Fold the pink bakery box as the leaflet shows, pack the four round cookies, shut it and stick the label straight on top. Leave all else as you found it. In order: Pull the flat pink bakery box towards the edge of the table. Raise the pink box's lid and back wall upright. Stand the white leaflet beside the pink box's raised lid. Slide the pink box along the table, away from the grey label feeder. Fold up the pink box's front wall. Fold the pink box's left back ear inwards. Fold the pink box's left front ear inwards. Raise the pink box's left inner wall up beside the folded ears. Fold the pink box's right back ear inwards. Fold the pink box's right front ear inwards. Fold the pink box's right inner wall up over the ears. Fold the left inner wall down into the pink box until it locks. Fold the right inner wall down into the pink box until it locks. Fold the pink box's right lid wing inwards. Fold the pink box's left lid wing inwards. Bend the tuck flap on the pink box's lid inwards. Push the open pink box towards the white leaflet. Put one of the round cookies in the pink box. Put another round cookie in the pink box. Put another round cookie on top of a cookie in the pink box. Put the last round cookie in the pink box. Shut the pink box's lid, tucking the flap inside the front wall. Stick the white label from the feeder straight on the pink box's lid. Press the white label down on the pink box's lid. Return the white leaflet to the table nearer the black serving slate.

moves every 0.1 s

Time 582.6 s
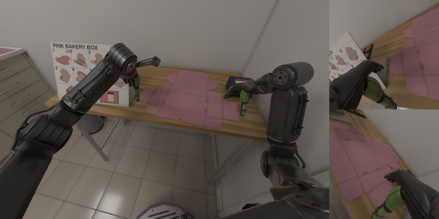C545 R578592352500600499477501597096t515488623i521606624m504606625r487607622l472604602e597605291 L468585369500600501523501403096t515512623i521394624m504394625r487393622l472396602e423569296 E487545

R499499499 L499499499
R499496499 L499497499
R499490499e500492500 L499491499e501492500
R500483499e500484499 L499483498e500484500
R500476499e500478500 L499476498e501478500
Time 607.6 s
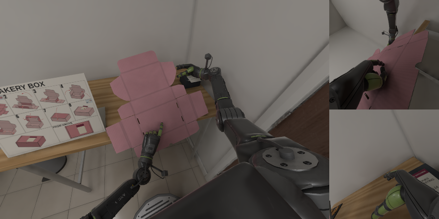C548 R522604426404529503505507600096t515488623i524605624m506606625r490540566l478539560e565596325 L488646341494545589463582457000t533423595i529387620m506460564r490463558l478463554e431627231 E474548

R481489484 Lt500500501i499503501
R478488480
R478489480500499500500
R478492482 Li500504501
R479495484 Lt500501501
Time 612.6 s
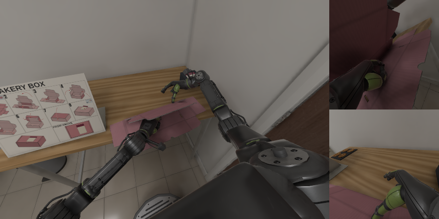C548 R505625391441570460452509587096t515483620i524605624m506606625r490540566l478539560e569603319 L488643346511592538477540411000t532422594i528390621m506460564r490463558l478463554e426618249 E474548

hold
hold
L496506497498499502500t500502502i499512504
L494502491498494502500
L489497485498489501500
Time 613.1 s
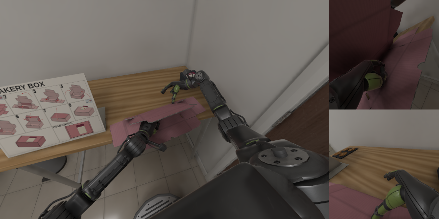C548 R505626390442570459451509587096t516483620i524605624m506606625r490540566l478539560e568603318 L487643344508592538482539410000t532423595i529391622m506460564r490463558l478463554e427619247 E474548

L479494482499490501500
Rt497501500 L469494481500492501500t500499499e483502482
L459496481i498508502
R499499499 L452496482499498500500i498504501
L451497483t500499499i499501500
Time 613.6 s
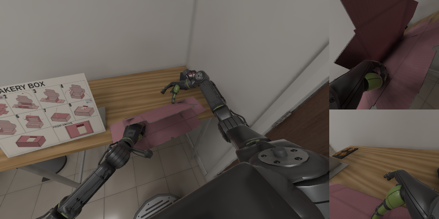C548 R505626390442570460451509587096t515483620i524605624m506606625r490540566l478539560e569603318 L467640334504592539490539408000t532423595i527403625m506460564r490463558l478463554e416620236 E474548

Rt497501500 L453498483i500498499
L456499483i501493498
R500499499501500500500 L459499484i502490497e469483476
R498502498504499497500 L462500485i502490497e472482478
R497506497508498494500 L465500487e477483480
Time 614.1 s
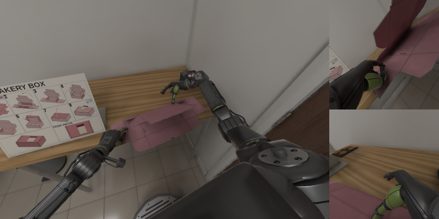C548 R505627390445574461450508586096t515482619i524605624m506606625r490540566l478539560e569603318 L445641326504592539490539408000t532422594i529392622m506460564r490463558l478463554e399612222 E474548

R497508495509497493500t497501501 L473504489e484487483
R497509493510497493500 L481507492e490492488
R498510493511499494500t495503502 L488509497e496497493
R500509493512499494500t494504501 L495510499e500501497
R500510493513500494500 L499508500e501502499
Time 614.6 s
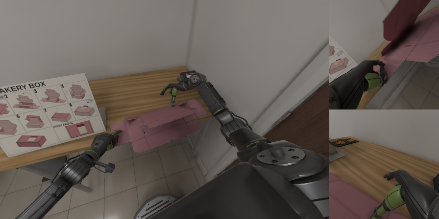C548 R505629389457586474447499585096t519478617i524605624m506606625r490540566l478539560e572604317 L437644324505592540490540409000t532421593i530388620m506460564r490463558l478463554e395608216 E474548

R500512492512500495500t491506503 Li499502501e501502501
R500513493509500498500t490506503 Lt500502502i499503501
R500514495t489506503 Lt500502503i498504502
Rt488510504 L500505500t501503504i498505502
Rt487510504 Li497506502
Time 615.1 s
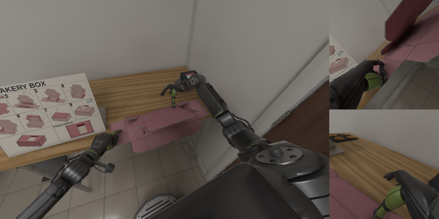C548 R505629388461590480447496585096t518474615i524605624m506606625r490540566l478539560e574606315 L437644325505591540490540409000t532420593i530387620m506460564r490463558l478463554e395608217 E474548

Rt486511504 Lt501504504
Rt485511504 Lt501504504i497506502
Li497506503
Rt484511504 Lt501504505i497506503
Rt483511504 Li497507503
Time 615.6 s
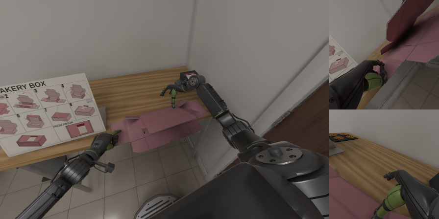C548 R505629388461590480447496585096t517474615i524605624m506606625r490540566l478539560e574606315 L437644325505591540490541409000t533421594i529388621m506460564r490463558l478463554e394608217 E474548

Lt501505505
Rt483512504
Rt483512504
Rt482513503 Lt500505504
Rt483514504 Li497507502
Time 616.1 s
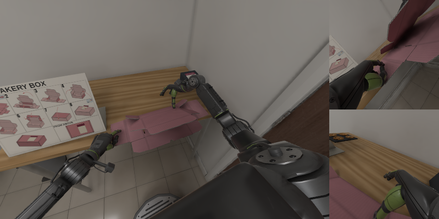C548 R505629388461590480448497585096t516472615i524605624m506606625r490540566l478539560e574606315 L437643325505591540490541409000t533422594i529389621m506460564r490463558l478463554e395608217 E474548

Rt484515504
Rt488515505 Li497507502
Rt485517505 Lt501505505
R502508500502499503500t491517506 Li498507502
R504504500498501505500t488519506
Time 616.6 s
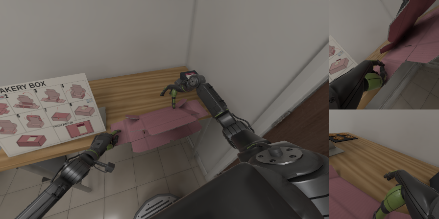C548 R505629388460589478448498586096t516474616i524605624m506606625r490540566l478539560e574606315 L437643325505591540490541409000t532422594i528390621m506460564r490463558l478463554e394608217 E474548

R506499501494503508500t494518507
R506495503492503509500t492518506
R504492508492503509500t498515505 Lt501504505
R500491512491502509500t496511503
R497492517492502509500t501508502
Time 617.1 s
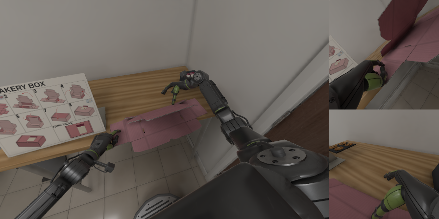C548 R506626390447577464452508588096t515488622i524605624m506606625r490540566l478539560e571604317 L437643325505591540490541409000t533422595i528390621m506460564r490463558l478463554e394608216 E474548

R494493522494503508500t499507501 Li499507503
R493495524496504506500t502505501
R494498525498506504500 Lt499504504
R496502525501508503500t494506501 Li500507502
R497506526503509503500t492507502
